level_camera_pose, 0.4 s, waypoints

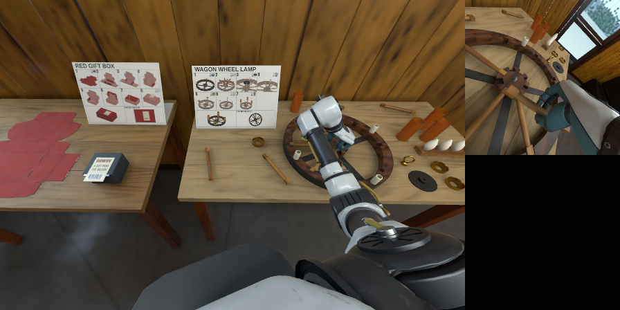R 402 577 497, 0 100 0, 100 0 1, 13, tips 15 33 124, 23 62 125, 6 62 125, -10 42 56, -22 42 51. Base. Camera 1503, 0 78 62, 100 0 0
R601644374500600500600500501013t500500500i500500500m500500500r500500500l500500500 B500500500

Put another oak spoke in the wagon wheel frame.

R620654367500600500600500499001t500510497i499495498m500496498r500501500
